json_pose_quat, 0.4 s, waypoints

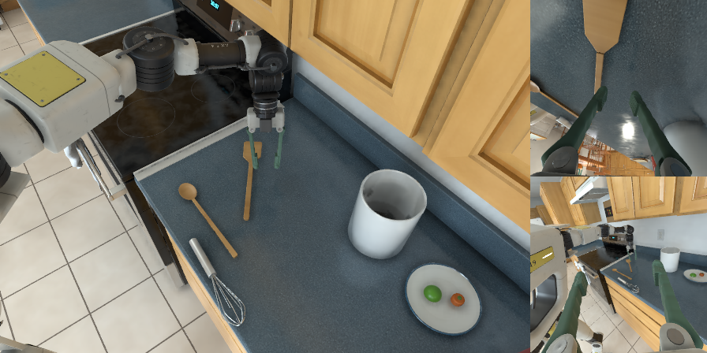R 446 -122 447, -10 99 -11, 99 10 -2, 124. L 478 685 66, 6 -35 -93, 99 17 0, 43. Camera 594 -23 913, -10 61 -79, 99 16 -1
{"right": {"position": [0.446, -0.122, 0.447], "rotation": [0.498, -0.504, -0.550, -0.443], "gripper": 0.124}, "left": {"position": [0.478, 0.685, 0.066], "rotation": [0.139, 0.634, 0.752, -0.117], "gripper": 0.043}}

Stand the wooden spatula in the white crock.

{"right": {"position": [0.447, -0.122, 0.447]}, "left": {"position": [0.425, 0.722, 0.044], "rotation": [0.136, 0.655, 0.733, -0.122]}}
